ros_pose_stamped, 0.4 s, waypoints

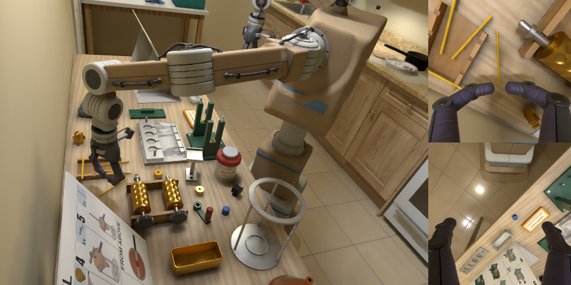R 281 -40 245, 0 0 -100, 0 100 0, 126, tips 0 -74 146, 0 74 147. L 335 615 52, 0 0 -100, -100 7 0, 14, tips 0 16 130, 0 -15 130. Base. Camera -140 1016 671, 33 -73 -59, -83 -52 18
right_pose: {position: {x: 0.2806, y: -0.0397, z: 0.2449}, orientation: {x: 0.000, y: -1.000, z: 0.001, w: 0.002}}
right_gripper: {position: 0.1261}
right_thumb: {thumb_x: 0.0000, thumb_y: -0.0744, thumb_z: 0.1461}
right_index: {index_x: 0.0000, index_y: 0.0736, index_z: 0.1467}
left_pose: {position: {x: 0.3354, y: 0.6149, z: 0.0524}, orientation: {x: -0.683, y: 0.730, z: 0.000, w: 0.001}}
left_gripper: {position: 0.0138}
left_thumb: {thumb_x: 0.0000, thumb_y: 0.0157, thumb_z: 0.1300}
left_index: {index_x: 0.0000, index_y: -0.0147, index_z: 0.1304}
base: {forward: 0.0000, left: 0.0000, turn_left: 0.000}

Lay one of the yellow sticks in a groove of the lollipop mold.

right_pose: {position: {x: 0.2805, y: -0.0397, z: 0.2449}, orientation: {x: 0.000, y: -1.000, z: 0.001, w: 0.001}}
left_pose: {position: {x: 0.3376, y: 0.6161, z: -0.0021}, orientation: {x: -0.683, y: 0.731, z: -0.001, w: 0.003}}
left_gripper: {position: 0.0135}
left_thumb: {thumb_x: 0.0000, thumb_y: 0.0151, thumb_z: 0.1302}
left_index: {index_x: 0.0000, index_y: -0.0144, index_z: 0.1307}
